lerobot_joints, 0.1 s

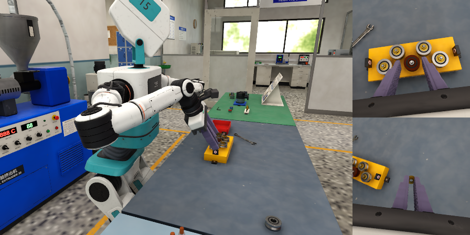R joints 80 72 -69 134 -96 70 -117, 427 -192 159, 42 34 -84, 8 -94 -34, 12. L joints 75 44 -83 141 -134 94 85, 413 121 90, 56 -8 -82, -14 -99 0, 50. Torso joints 306. Base. Camera 450 -1001 497, -20 94 -28, 98 20 0
{"right_j1.pos": 80.5, "right_j2.pos": 72.2, "right_j3.pos": -68.9, "right_j4.pos": 134.0, "right_j5.pos": -96.5, "right_j6.pos": 70.3, "right_j7.pos": -117.4, "right_grip.pos": 9, "left_j1.pos": 75.3, "left_j2.pos": 43.6, "left_j3.pos": -82.9, "left_j4.pos": 141.2, "left_j5.pos": -134.0, "left_j6.pos": 94.3, "left_j7.pos": 85.2, "left_grip.pos": 39, "t1.pos": 306.4, "forward.pos": 0.0, "left.pos": 0.0, "turn_left.pos": 0.0}

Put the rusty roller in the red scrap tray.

{"right_j1.pos": 80.5, "right_j2.pos": 72.2, "right_j3.pos": -69.0, "right_j4.pos": 134.0, "right_j5.pos": -96.5, "right_j6.pos": 70.3, "right_j7.pos": -117.4, "right_grip.pos": 0, "left_j1.pos": 73.1, "left_j2.pos": 43.6, "left_j3.pos": -84.7, "left_j4.pos": 139.8, "left_j5.pos": -137.6, "left_j6.pos": 92.4, "left_j7.pos": 84.7, "left_grip.pos": 39, "t1.pos": 306.4, "forward.pos": -0.2, "left.pos": 0.0, "turn_left.pos": 0.0}
